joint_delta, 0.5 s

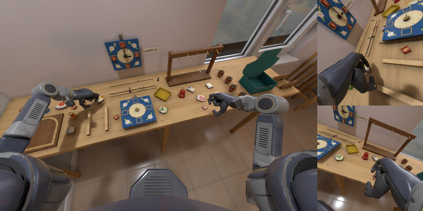R joints 81 30 -59 111 58 -87 -3, 435 -266 991, -1 34 -94, 98 17 6, 19, tips 17 23 107, 17 71 107, 6 43 74, -9 40 66, -21 39 59. L joints 73 60 -78 71 85 -64 -47, 519 396 912, -1 -1 -100, -82 58 0, 18, tips 17 -24 106, 17 -70 108, 6 -43 74, -10 -40 66, -21 -39 60. Torso joints 638. Base. Head 0 55. Camera 105 0 1489, 57 0 -82, 0 -100 0

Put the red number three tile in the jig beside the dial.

R500500500500500500500501t500500500i500500500m500500500l500500500 L481523555308518536449499t500500500i500500500m500500500r500500500l500500500 B500500500
